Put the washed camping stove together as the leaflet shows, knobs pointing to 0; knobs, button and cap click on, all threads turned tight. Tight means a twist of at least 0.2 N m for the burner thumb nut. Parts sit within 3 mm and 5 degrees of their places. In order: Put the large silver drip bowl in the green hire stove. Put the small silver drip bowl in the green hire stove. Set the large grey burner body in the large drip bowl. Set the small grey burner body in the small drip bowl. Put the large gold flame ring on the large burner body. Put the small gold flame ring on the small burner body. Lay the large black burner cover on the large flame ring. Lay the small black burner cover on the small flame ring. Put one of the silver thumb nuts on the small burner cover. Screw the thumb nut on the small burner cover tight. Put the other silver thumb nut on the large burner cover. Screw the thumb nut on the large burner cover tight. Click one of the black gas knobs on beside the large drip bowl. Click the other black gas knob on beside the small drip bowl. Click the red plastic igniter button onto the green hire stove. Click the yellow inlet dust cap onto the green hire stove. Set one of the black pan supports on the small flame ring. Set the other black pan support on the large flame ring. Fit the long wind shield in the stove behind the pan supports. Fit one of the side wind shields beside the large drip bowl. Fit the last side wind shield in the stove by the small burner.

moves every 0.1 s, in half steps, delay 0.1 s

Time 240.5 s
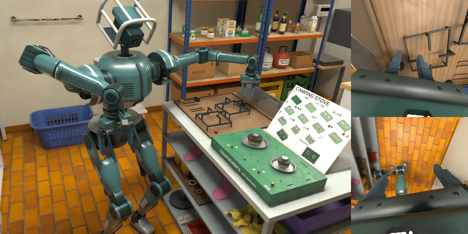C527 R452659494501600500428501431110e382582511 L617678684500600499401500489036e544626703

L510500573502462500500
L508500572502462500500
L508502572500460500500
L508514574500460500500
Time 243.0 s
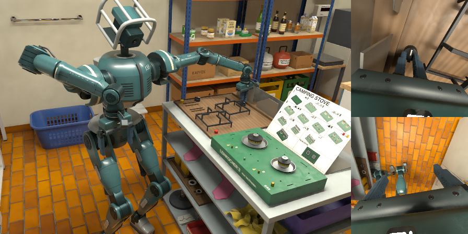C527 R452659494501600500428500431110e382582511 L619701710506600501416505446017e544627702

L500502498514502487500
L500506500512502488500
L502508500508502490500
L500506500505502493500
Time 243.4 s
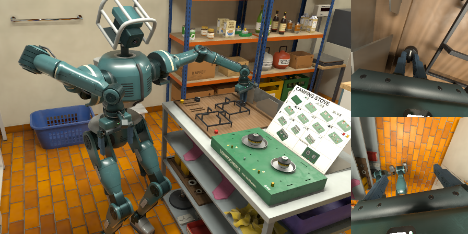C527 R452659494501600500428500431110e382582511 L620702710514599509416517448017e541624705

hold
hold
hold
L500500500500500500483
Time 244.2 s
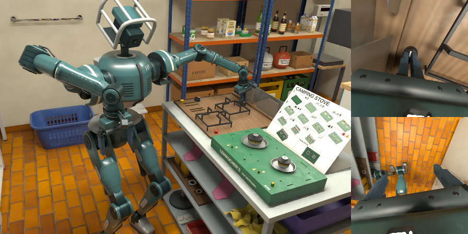C527 R452659494501600500428501431110e382582511 L619702710516598510416519449008e540623706

L502478500
L502452500
L499420494500498500500
L495402485498496500500
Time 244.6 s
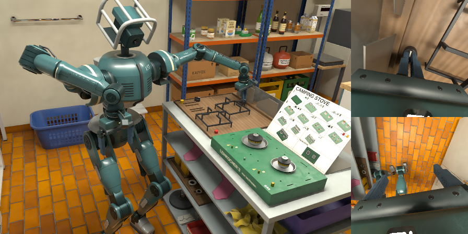C527 R452659494501600500428500431110e382582511 L620693709516598510416518448007e538621708

L489402463498490502500
L483416442498484502500
L478440417498478500500
L473462403496474501500
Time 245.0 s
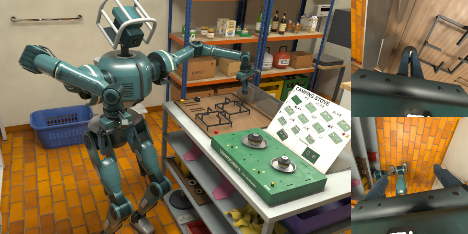C527 R452659494501600500428500431110e382582511 L616675698514598510422517439007e535618709

L469484394494472503500
L467496390494470503500
L467502390496470503500
L467502390496470503500
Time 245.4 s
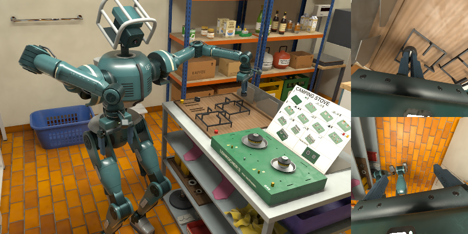C527 R452659494501600500428500431110e382582511 L609673676511599510437515424007e538619707

L469502390494470503500
L469500390494470501500
L469500392496472501500
L469500392496472501500
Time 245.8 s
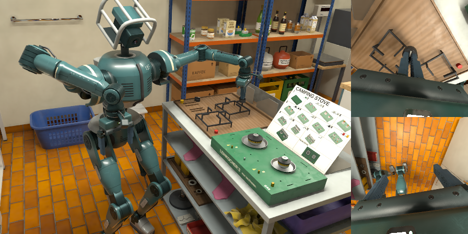C527 R452659494501600500428500431110e382582511 L603673653508599509454512412007e545624701

L469502392494470503500
L469500392494470503500
L469500390496470501500e545532438
L469500390496470501500
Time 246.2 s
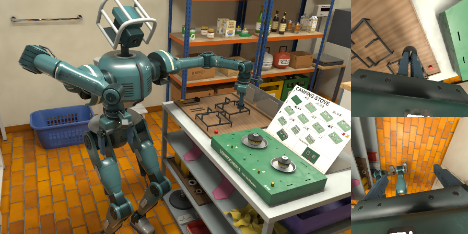C527 R452659494501600500428500431110e382582511 L596673631505600508473509404007e554632690

L469500390496470501500
L467502392496470503500
L469500392494472501500
L469500390494472501500
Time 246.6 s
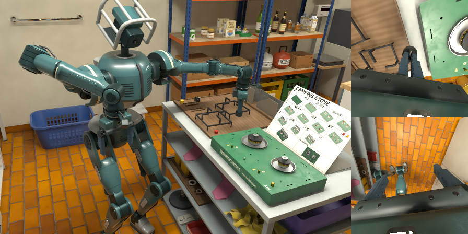C527 R452659494501600500428500431110e382582511 L589673608502600506494506400007e562638673

L469500390494470501500e524504412
L469502392496470503500e520488413
L469500392496470501500e514484416
L469500390496470501500e508492407
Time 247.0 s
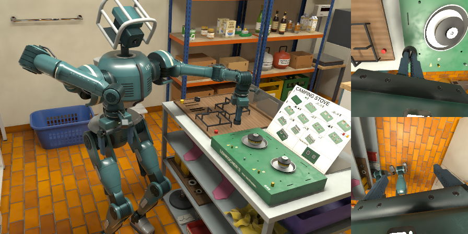C527 R452659494501600500428500431110e382582511 L583673585500600503516503401007e566637654

L469500390494470501500
L469502394494472501500
L474516405496476501500
L479530423496480501500
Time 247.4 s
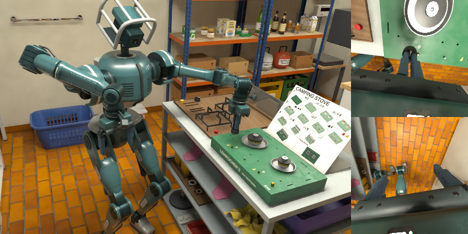C527 R452659494501600500428500431110e382582511 L577674563499600501535501406007e565638635

L487544454498488500500
L495546483
L500532498
L500512500498500500500
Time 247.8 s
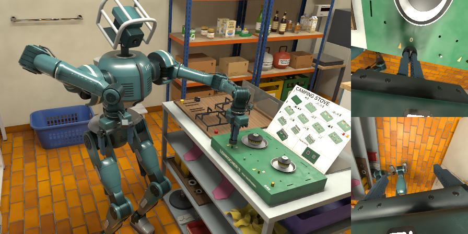C527 R452659494501600500428500431110e382582511 L575682557499600500540500408007e564642630

hold
hold
L500504500502500502500
L500506502506500501500
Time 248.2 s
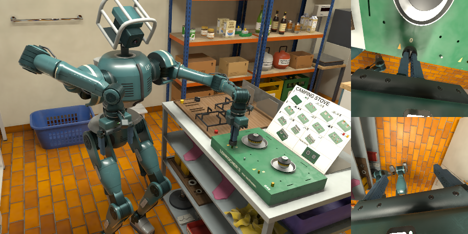C527 R452659494501600500428500431110e382582511 L575683557498600500540501408007e564642630

L500508502507500503500
L500506500507500503500
hold
L500502500
